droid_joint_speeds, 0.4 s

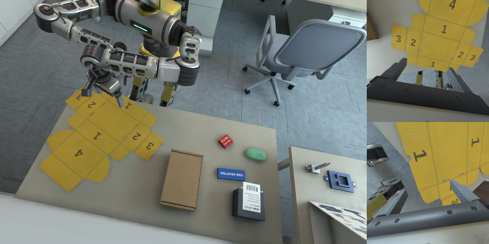R joints 101 15 -113 133 67 -79 36, 307 -44 84, 34 -3 -94, 94 -8 35, 108. L joints 110 26 -93 88 108 -97 59, 456 89 269, 0 0 -100, -6 -100 0, 102. Torso joints 338. Base. Camera 727 512 916, -45 -16 -88, -49 87 9

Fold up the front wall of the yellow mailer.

[0.00, 0.00, 0.00, 0.00, 0.00, 0.00, 0.00, 0.36, -0.28, -0.21, 0.01, -0.03, -0.23, 0.16, -0.87, 0.27, 0.000, 0.000, 0.000, 0.000]
